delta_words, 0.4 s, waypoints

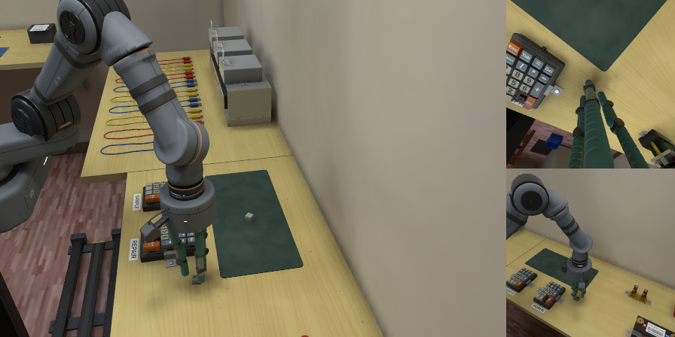R -122 655 640, 0 100 0, 100 0 1, 30. Base. Camera 687, 0 54 84, 100 1 0

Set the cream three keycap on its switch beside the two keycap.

R right 1 down 15 near 1 B500500500
